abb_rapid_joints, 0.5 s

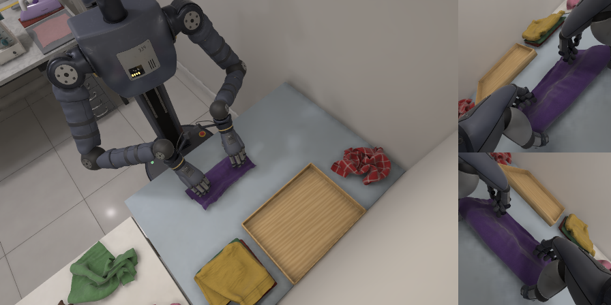R joints 25 21 -49 110 14 -77 34, 486 -32 838, 0 2 -100, 93 36 1, 66, tips 15 7 124, 21 87 125, 4 87 125, -12 88 122, -28 90 109. L joints 12 28 -36 120 9 -80 38, 464 133 838, 1 -2 -100, -99 11 -1, 66, tips 15 -6 125, 21 -87 125, 4 -87 125, -12 -88 122, -28 -90 109. Torso joints 727. Base. Camera 939 -85 1835, -44 20 -88, 53 84 -8
T_ROB_R: MoveAbsJ [25.4,20.9,-49.3,109.5,14.0,-76.6,34.2], vmax, fine, tool0;
T_ROB_R: g_MoveTo 65.5;
T_ROB_R: Set_thumb [14.8,6.7,124.3];
T_ROB_R: Set_index [20.7,87.2,125.2];
T_ROB_R: Set_middle [4.1,87.2,125.2];
T_ROB_R: Set_ring [-12.4,88.2,121.6];
T_ROB_R: Set_little [-27.7,90.0,109.0];
T_ROB_L: MoveAbsJ [12.3,28.3,-35.7,119.8,9.4,-79.9,38.5], vmax, fine, tool0;
T_ROB_L: g_MoveTo 65.7;
T_ROB_L: Set_thumb [14.8,-6.5,124.6];
T_ROB_L: Set_index [21.5,-86.8,125.4];
T_ROB_L: Set_middle [3.9,-87.5,125.2];
T_ROB_L: Set_ring [-12.2,-88.4,121.5];
T_ROB_L: Set_little [-27.6,-90.0,109.0];
Set_torso [727.1];
Set_base [0.0,0.0,0.0];

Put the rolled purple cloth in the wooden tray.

T_ROB_R: MoveAbsJ [24.4,20.9,-49.8,107.8,13.0,-74.2,34.2], vmax, fine, tool0;
T_ROB_R: Set_thumb [15.0,6.3,124.3];
T_ROB_R: Set_index [20.7,86.7,125.2];
T_ROB_R: Set_middle [4.1,87.3,125.2];
T_ROB_R: Set_ring [-12.4,88.0,121.6];
T_ROB_R: Set_little [-27.5,89.6,108.5];
T_ROB_L: MoveAbsJ [11.1,28.3,-36.2,118.1,8.3,-77.5,38.6], vmax, fine, tool0;
T_ROB_L: g_MoveTo 66.3;
T_ROB_L: Set_thumb [14.9,-6.1,124.6];
T_ROB_L: Set_index [21.6,-87.1,125.4];
T_ROB_L: Set_middle [3.8,-87.7,125.2];
T_ROB_L: Set_ring [-12.3,-88.2,121.5];
T_ROB_L: Set_little [-27.7,-90.3,108.5];
Set_base [0.1,0.0,0.0];
